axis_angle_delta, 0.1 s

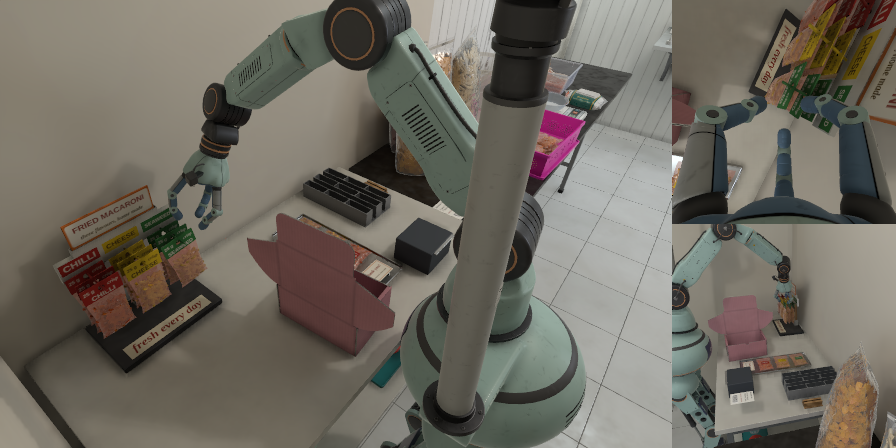R 563 200 254, 11 44 -89, 99 -1 11, 45, tips 0 -31 146, 26 15 146, -26 15 147. Base. Camera -147 589 837, 49 -61 -62, -77 -64 1

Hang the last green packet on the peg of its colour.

position: -3.4 -1.3 3.4; rotation: -0.37 0.89 0.26 0.1; gripper: 4.5; thumb: 0.0 -0.1 0.0; index: 0.0 0.0 0.0; middle: -0.1 0.0 0.0
base: 0.0 0.0 0.0
